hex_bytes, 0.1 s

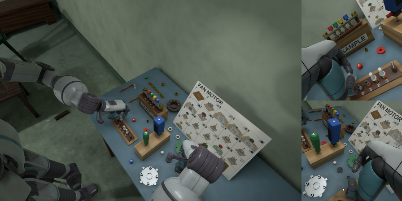R 101 799 298, -29 95 -11, 31 20 93, 8, tips 24 38 133, 26 78 136, 9 54 92. L -186 923 604, 4 100 3, -80 6 -60, 0, tips 24 -44 133, 27 -70 136, 9 -54 87. Base. Camera 999, -1 79 62, 100 2 0

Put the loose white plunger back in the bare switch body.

800800800800800800EF880080080080080080080080080083C827834800800800FF6800800800800800800800800800800800800
